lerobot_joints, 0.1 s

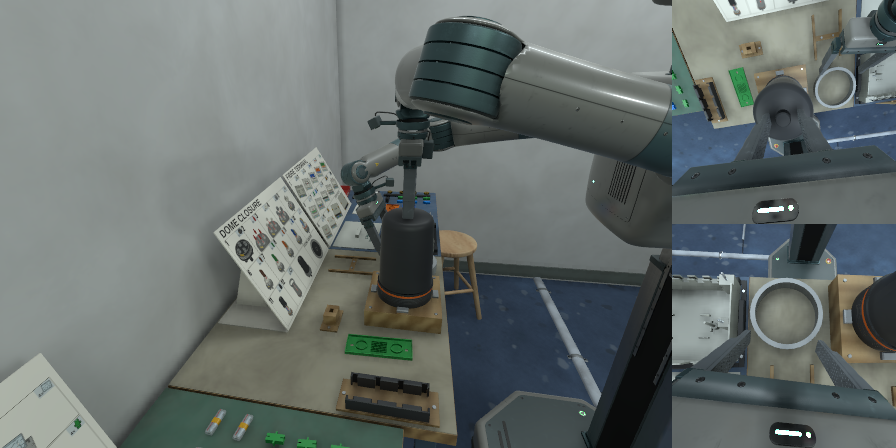R joints 77 31 -93 77 -78 93 -126, 588 -198 63, -42 6 -91, 14 99 0, 122. L joints 108 17 -100 106 -75 81 -96, 533 7 281, 0 0 -100, -3 -100 0, 50. Torso joints 745. Base. Camera 522 797 601, 21 -89 -41, -98 -21 -4
{"right_j1.pos": 77.3, "right_j2.pos": 31.1, "right_j3.pos": -93.2, "right_j4.pos": 77.0, "right_j5.pos": -78.2, "right_j6.pos": 92.6, "right_j7.pos": -126.5, "right_grip.pos": 95, "left_j1.pos": 108.1, "left_j2.pos": 17.5, "left_j3.pos": -100.1, "left_j4.pos": 105.9, "left_j5.pos": -74.9, "left_j6.pos": 81.3, "left_j7.pos": -95.9, "left_grip.pos": 39, "t1.pos": 745.2, "forward.pos": 0.0, "left.pos": 0.0, "turn_left.pos": 0.0}

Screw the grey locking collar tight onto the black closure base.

{"right_j1.pos": 77.3, "right_j2.pos": 31.1, "right_j3.pos": -93.2, "right_j4.pos": 77.0, "right_j5.pos": -78.2, "right_j6.pos": 92.6, "right_j7.pos": -126.5, "right_grip.pos": 95, "left_j1.pos": 108.8, "left_j2.pos": 17.5, "left_j3.pos": -99.6, "left_j4.pos": 105.6, "left_j5.pos": -74.1, "left_j6.pos": 81.9, "left_j7.pos": -95.7, "left_grip.pos": 39, "t1.pos": 745.2, "forward.pos": -0.2, "left.pos": 0.0, "turn_left.pos": 0.0}
